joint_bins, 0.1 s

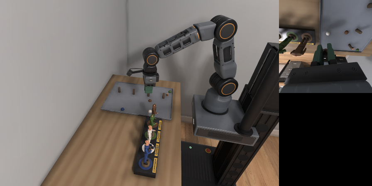R joints -19 13 105 0 62 3, 456 138 171, 0 -1 -100, 29 -96 1, 14. Torso joints 475. Base. Camera 361 884 683, 15 -80 -58, -98 -21 3

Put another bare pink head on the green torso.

117 129 124 128 131 163 0 128 128 128 128
